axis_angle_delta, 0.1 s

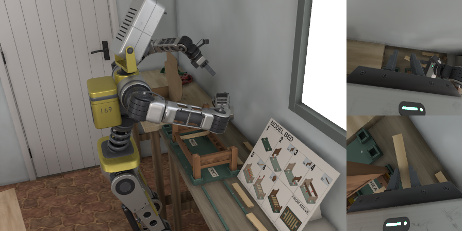R 502 96 81, 20 47 -86, 92 -38 1, 25. L 502 229 316, 64 -6 -77, -9 -100 0, 33. Base. Camera -134 -1393 933, 22 87 -44, 96 -28 -6

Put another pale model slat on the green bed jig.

right position: -2.3 -1.3 2.6; rotation: -0.07 0.08 -0.99 14.1; gripper: 0.0
left position: 0.0 0.0 0.0
base: 0.0 0.0 0.0
